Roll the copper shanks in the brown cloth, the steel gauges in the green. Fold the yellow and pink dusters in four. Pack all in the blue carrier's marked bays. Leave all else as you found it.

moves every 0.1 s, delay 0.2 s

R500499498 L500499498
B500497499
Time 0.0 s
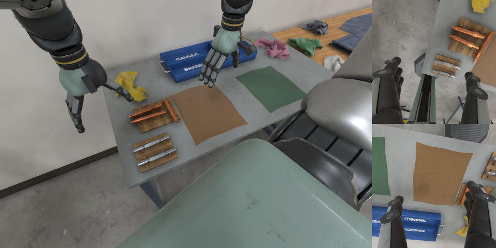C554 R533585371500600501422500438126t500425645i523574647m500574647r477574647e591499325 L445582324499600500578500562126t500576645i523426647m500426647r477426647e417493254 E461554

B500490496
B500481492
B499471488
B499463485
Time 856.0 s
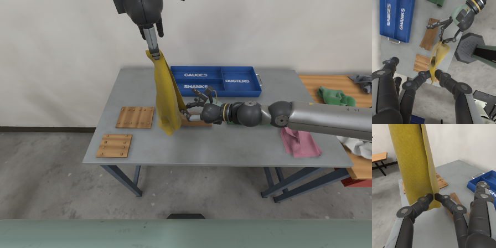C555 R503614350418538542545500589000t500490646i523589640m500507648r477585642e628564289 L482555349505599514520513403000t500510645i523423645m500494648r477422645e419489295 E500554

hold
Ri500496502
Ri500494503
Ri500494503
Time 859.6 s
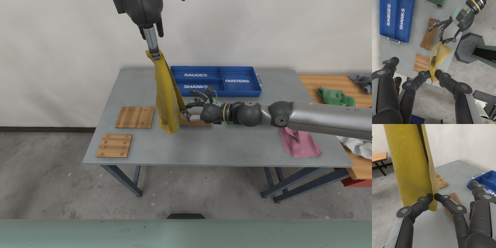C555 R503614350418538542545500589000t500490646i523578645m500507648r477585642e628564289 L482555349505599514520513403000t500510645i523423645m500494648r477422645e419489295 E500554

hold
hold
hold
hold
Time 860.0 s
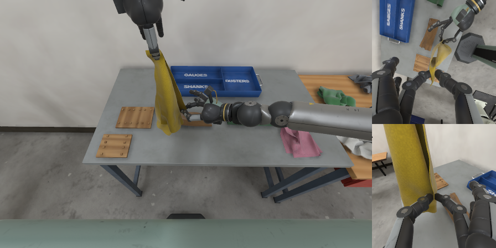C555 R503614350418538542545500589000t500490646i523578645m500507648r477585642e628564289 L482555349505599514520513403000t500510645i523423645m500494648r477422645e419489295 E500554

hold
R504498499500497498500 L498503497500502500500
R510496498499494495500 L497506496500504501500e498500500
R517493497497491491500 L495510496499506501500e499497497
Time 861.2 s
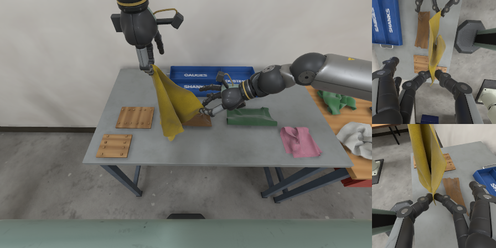C555 R520607347426566513516498599000t500490646i523578645m500507648r477585642e630546288 L477566346502600508497509400000t500510645i523423645m500494648r477422645e418487291 E500554

R511488496499490488500 L493512495498507501500
R509487495500491487500 L494512495498506501500
R507487495502492487500 L494512496498505501500
R506486495503493487500 L495512495498505500500
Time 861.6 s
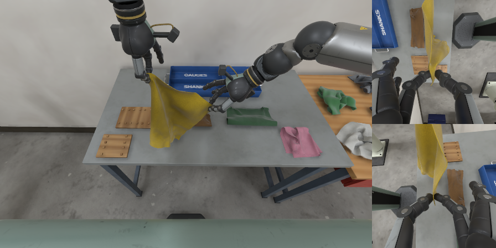C555 R526603345438578501501499600000t500490646i523578645m500507648r477585642e626537292 L474572344500600505486505401000t500510645i523423645m500494648r477422645e416488292 E500554

R505486495504494486500 L495512495498504500500e495510507
R504486494504494486500e481472508 L495512495498504500500
R503486494503493486500 L496512495498504500500
R502485494503493486500 L497511495499504500500
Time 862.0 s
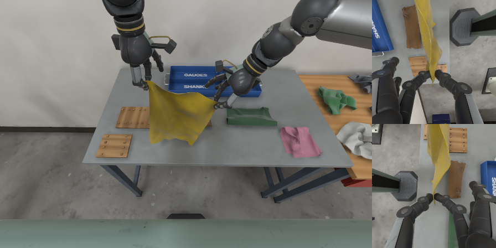C555 R529597343454589500490495599000t500490646i523578645m500507648r477585642e620528295 L472577343500600502480502402000t500510645i523423645m500494648r477422645e415490294 E500554

R502485494503493485500 L498512494500504500500
R502484494502492484500 L499512493500504500500
R501484494502492483500e464466506 L499511494500504500500
R500487495502494486500e467468502 L498509495500503500500
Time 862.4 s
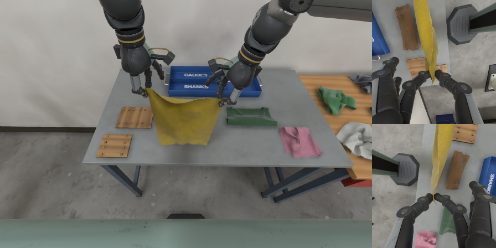C555 R531591341475597500478494597000t500490646i523578645m500507648r477585642e611516298 L471583341500600500473500404000t500510645i523423645m500494648r477422645e413493295 E500554

R500490496501496491500e476478500 L498506495500502500500
R501494497500498495500e486489500
Re494497501
hold
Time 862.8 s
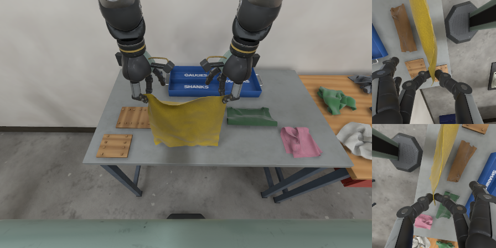C555 R532586340492600501469497595000t500490646i523578645m500507648r477585642e600503299 L471587339500600500469500405000t500510645i523423645m500494648r477422645e413495296 E500554

hold
L500500499
hold
R499500498
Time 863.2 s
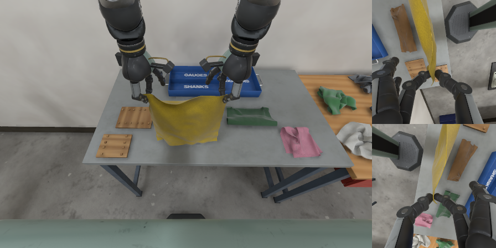C555 R532586340493600500469497595000t500490646i523578645m500507648r477585642e598502299 L471587339500600500469500405000t500510645i523423645m500494648r477422645e412495296 E500554

hold
hold
hold
hold
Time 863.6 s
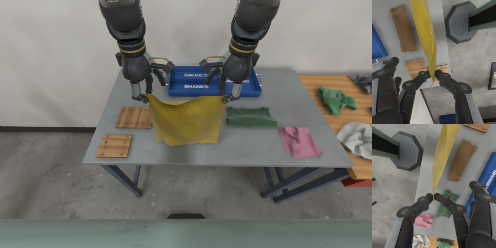C555 R532586340493600500469497595000t500490646i523578645m500507648r477585642e598502299 L471587340500600500469500405000t500510645i523423645m500494648r477422645e412495296 E500554

hold
hold
hold
hold
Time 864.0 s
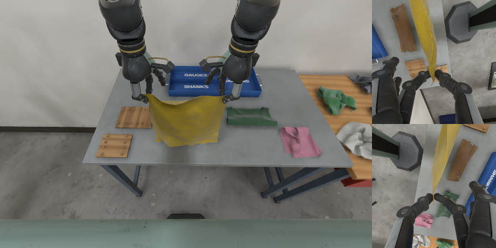C555 R532586340493600500469497595000t500490646i523578645m500507648r477585642e598502299 L471587340500600500469500405000t500510645i523423645m500494648r477422645e412495296 E500554

hold
hold
hold
hold
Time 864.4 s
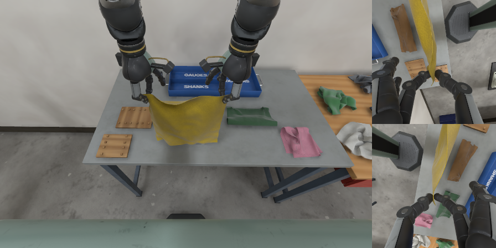C555 R532586340493600500469497595000t500490646i523578645m500507648r477585642e598502299 L471587340500600500469500405000t500510645i523423645m500494648r477422645e412495296 E500554

hold
Rm500473485
hold
hold
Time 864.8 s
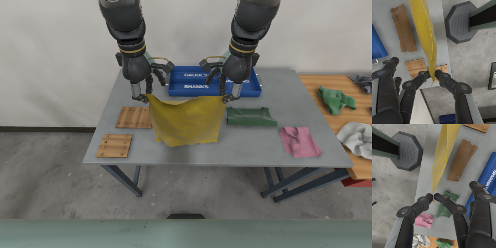C555 R532586340493600500469497595000t500490646i523578645m500507648r477585642e598502299 L471587340500600500469500405000t500510645i523423645m500494648r477422645e412495296 E500554

hold
hold
hold
hold
hold
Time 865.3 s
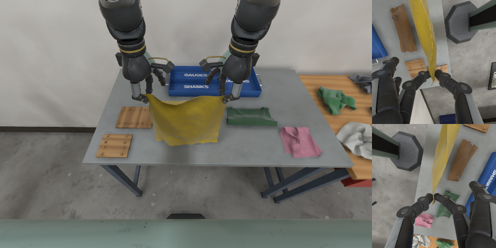C555 R532586340493600500469497595000t500490646i523578645m500507648r477585642e598502299 L471587340500600500469500405000t500510645i523423645m500494648r477422645e412495296 E500554

hold
hold
hold
hold
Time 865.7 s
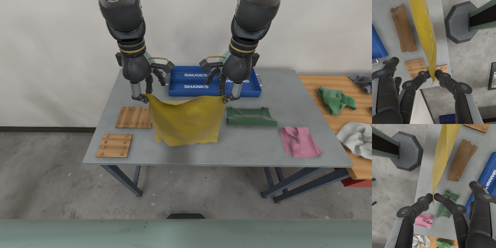C555 R532586340493600500469497595000t500490646i523578645m500507648r477585642e598502299 L471587340500600500469500405000t500510645i523423645m500494648r477422645e412495296 E500554

hold
hold
hold
hold
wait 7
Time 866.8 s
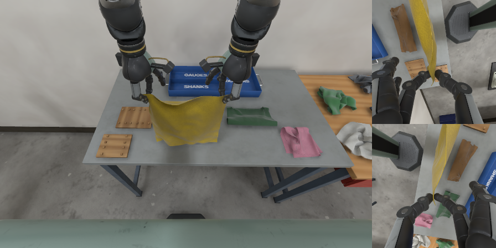C555 R532586340493600500469497595000t500490646i523578645m500507648r477585642e598502299 L471587340500600500469500405000t500510645i523423645m500494648r477422645e412495296 E500554

hold
hold
hold
hold
